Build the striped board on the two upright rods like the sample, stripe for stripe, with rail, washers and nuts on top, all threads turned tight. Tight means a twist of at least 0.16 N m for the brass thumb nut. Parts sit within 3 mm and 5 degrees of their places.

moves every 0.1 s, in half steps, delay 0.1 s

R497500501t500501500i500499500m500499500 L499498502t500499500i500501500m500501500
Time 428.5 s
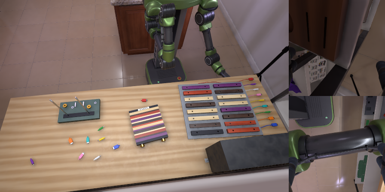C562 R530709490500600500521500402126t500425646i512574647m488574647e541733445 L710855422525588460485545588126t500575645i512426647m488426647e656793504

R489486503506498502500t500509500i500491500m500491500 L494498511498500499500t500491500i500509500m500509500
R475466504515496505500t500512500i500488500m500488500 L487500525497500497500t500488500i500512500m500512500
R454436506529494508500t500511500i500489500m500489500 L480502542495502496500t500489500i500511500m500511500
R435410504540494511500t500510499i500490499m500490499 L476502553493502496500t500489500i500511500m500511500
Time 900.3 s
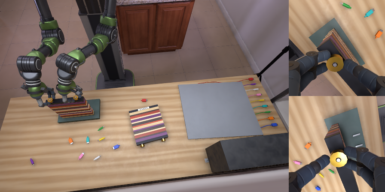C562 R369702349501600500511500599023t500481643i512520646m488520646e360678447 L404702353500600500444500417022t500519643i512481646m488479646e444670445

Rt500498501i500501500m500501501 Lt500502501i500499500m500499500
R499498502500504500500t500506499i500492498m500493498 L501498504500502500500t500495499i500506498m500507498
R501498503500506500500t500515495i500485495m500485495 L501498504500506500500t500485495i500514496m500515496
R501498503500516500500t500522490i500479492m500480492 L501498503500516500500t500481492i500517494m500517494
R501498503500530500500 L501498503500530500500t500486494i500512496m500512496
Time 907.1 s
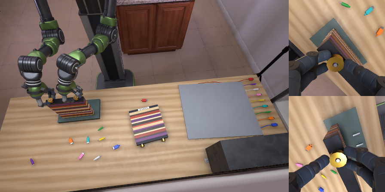C562 R369703349500600500514500599023t500480643i512520646m488520646e360678447 L404702353500600501442500419022t500519643i512482646m488479646e444670445

R501498503500498500500m500499500
Li500501499
Ri500498499 L501498504500500500500m500502499
Lt500498499i500502499
Rt500501501i500496499m500497499 Lt500498500i500502500m500503499
R501498503500504500500t500511497i500489497m500489497 L501498503500504500500t500489496i500509497m500511497
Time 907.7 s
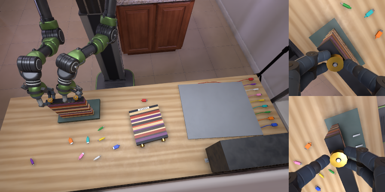C562 R369703349500600500511500599022t500481643i512520646m488520646e360678447 L404702353500600500444500417022t500519643i512482645m488479646e444670446

R501498503500510500500t500520491i500482493m500482493 L501498503500510500500t500480491i500517494m500518494
R499498502500524500500t500522489i500481492m500481492 L499498502500524500500t500478490i500518493m500519493
R499498502500542500500t500522489i500480492m500481492 L499498502500542500500t500478490
R501498504500574500500t500521490i500481493 L501498504500574500500i500518493m500518493
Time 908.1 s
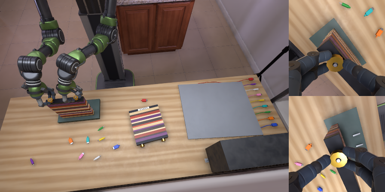C562 R369703349500600500517500599018t500483643i512517645m488518645e360678447 L404702353500600500439500420018t500517643i512483645m488481645e444670445

R501498504500604500500 L501498504499604502500
R501498503500622500500t500518492i500484494m500483494 L501498504499622502500
R502498501500630500500t500520491i500483493m500481493 L501498503499630502500
R501498503501632503500t500519492i500484494m500483494 L503498503501632503500
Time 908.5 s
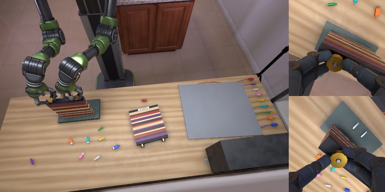C562 R368703349501600500565499576017t500483643i512517646m488518646e363675443 L403703353501600500407501462017t500517643i512483645m488482645e446667440

R501498503501624503500t500520491i500483493m500481493 L503498503501624503500
R501498503501586503500t500521490i500482493m500480492 L503498503501584503500
L503498505501544503500
L503498505
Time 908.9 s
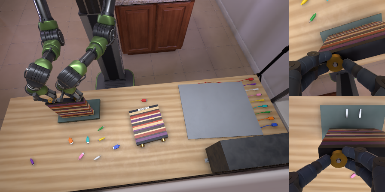C562 R368703349501600500599499516017t500483643i512517646m488518646e367669434 L403703353500600500405500531017t500517643i512483645m488482645e444658431

hold
hold
hold
hold
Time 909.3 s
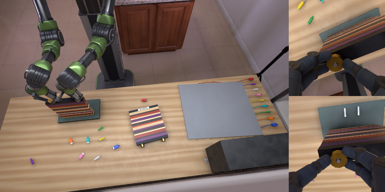C562 R368703349501600500600499510017t500483643i512517646m488518646e367669433 L403703354500600500407499538017t500517643i512483645m488482645e444657430

Rt500520491m500481493 L503498503500498500500t500480491i500517494m500517494
R502498501500496500500t500510496i500491497m500491497 L503498503500496500500t500490496i500508497m500508497
R501498503500492500500t500499500i500500501m500500501 L503498503500490500500t500501500i500501500m500500501
R501498503500482500500t500499500i500501500m500501500 L503498503500480500500i500499500m500499500
R501498503500466500500 L503498503501466498500
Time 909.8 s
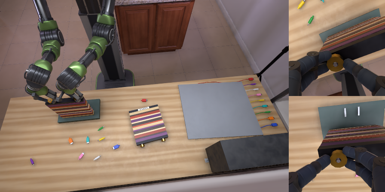C562 R368703349500600500599499512020t500481643i512518646m488519646e367669433 L403702353499600500406499535020t500519643i512483646m488481646e444657430

R502500501500432500500i500500499 L501500503501432498500
R502500501500398500500 L501500503501398498500
R503498503498376499500 L501500503498376499500
R503498503498366499500 L501498503497368501500
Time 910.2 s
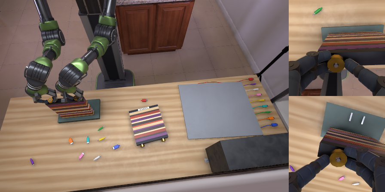C562 R369703349501600501585499553022t500481643i512520646m488519646e366672437 L403703353501600501400501492022t500520643i512482645m488480646e445662435

R501496503496364499500i500497499 L501496503497364501500t500497499
R501498503496372501500 L502496501497372501500
R502498501496410501500i500499500 L500498500497410501500
R502498501t500502499i500499500 L500498500497452501500t500496499
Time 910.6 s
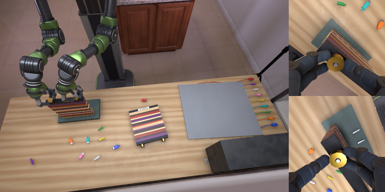C562 R369703349501600501524499597022t500480643i512519646m488519646e361677446 L404702353500600501434501425022t500520643i512482646m488480646e445669444

R502498501498484499500
R501498503500496500500t500502499i500498500 Li500501499
Li500502499m500503499
Rt500502499i500497499
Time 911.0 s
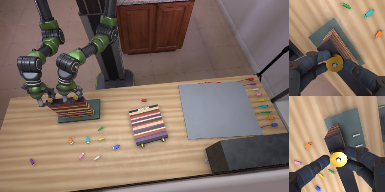C562 R369703349500600500511500599022t500481643i512520646m488520646e360678447 L404702353500600500445500417021t500518643i512481645m488479646e444670446

hold
Rt500499501m500498499 Lt500500501i500501500m500502500
R499498502500504500500t500509498i500490497m500490497 L501498504500504500500t500493498i500507498m500508498
R499498502500510500500t500518493i500483494m500483494 L501498504500510500500t500486495i500512496m500513496
R499498502500522500500t500522490i500481492m500481493 L501498504500522500500t500483493i500514495m500515495
R499498502500540500500t500521490i500480492m500481493 L499498504500538500500t500482492i500514495m500515495
